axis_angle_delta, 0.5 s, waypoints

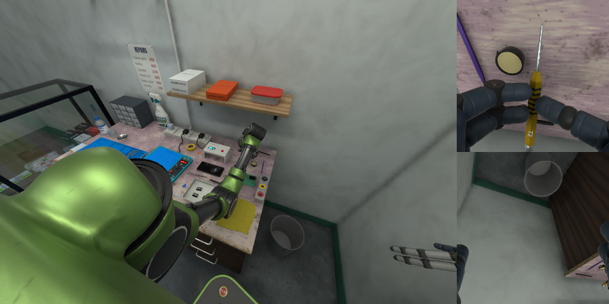R 552 -307 822, 30 36 -88, -72 69 4, 126, tips 0 -75 146, 12 74 147, -12 74 147. L 689 364 697, 30 -10 -95, -17 97 -15, 3, tips 0 11 129, 12 -10 131, -12 -10 131. Base. Head 39 43. Camera 99 52 1340, 57 46 -68, 63 -78 0

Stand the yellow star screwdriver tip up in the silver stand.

right position: 0.0 0.0 0.0
left position: 1.0 -4.5 2.7; rotation: -0.76 -0.40 0.51 36.4; gripper: 0.0; thumb: 0.0 -0.3 -0.1; index: 0.0 0.1 -0.1; middle: 0.0 0.2 -0.1
base: 0.0 0.0 0.0
